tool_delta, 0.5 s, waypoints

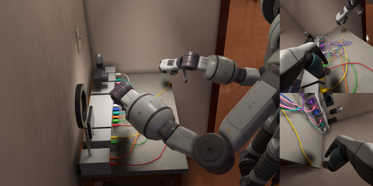R 130 997 1643, 8 75 66, -94 -16 30, 7, tips 21 39 153, 23 77 155, 9 54 93. L -93 955 1207, -1 100 9, 15 9 -99, 7, tips 21 -39 153, 24 -78 155, 9 -55 93. Base. Camera 1084, -2 57 82, 100 4 0

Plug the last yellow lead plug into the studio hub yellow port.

R520491513506484501500t500500500i500500500m500500500 L500500500t500500500i500500500m500500500 B500500500
